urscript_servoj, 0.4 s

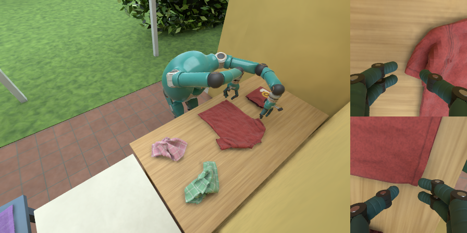R joints 147 22 -91 99 -66 72 88, 343 140 867, 1 1 -100, -97 -25 -1, 29, tips 0 -24 146, 12 22 146, -12 22 146. L joints 111 57 -62 78 -93 97 -45, 624 190 867, 6 -2 -100, -1 -100 1, 33, tips 0 26 146, 12 -25 146, -12 -25 147. Torso joints 337. Base. Camera 853 -808 1763, -51 40 -76, 60 80 2
servoj([2.5651, 0.3795, -1.5867, 1.7283, -1.1587, 1.2621, 1.5425]) # right
rq_move(197) # right
set_thumb([0.000, -0.024, 0.146]) # right
set_index([0.012, 0.022, 0.146]) # right
set_middle([-0.012, 0.022, 0.146]) # right
servoj([1.9315, 1.0033, -1.0746, 1.3699, -1.6167, 1.6946, -0.7877]) # left
rq_move(188) # left
set_thumb([0.000, 0.026, 0.146]) # left
set_index([0.012, -0.025, 0.146]) # left
set_middle([-0.012, -0.025, 0.147]) # left
set_torso([0.337])
set_base([0.000, 0.000, 0.0000])

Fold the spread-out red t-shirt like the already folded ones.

servoj([2.5009, 0.3630, -1.5357, 1.7307, -1.2285, 1.3097, 1.0733]) # right
rq_move(196) # right
set_index([0.012, 0.023, 0.146]) # right
servoj([1.9226, 0.9921, -1.0814, 1.3498, -1.6136, 1.6973, -0.7989]) # left
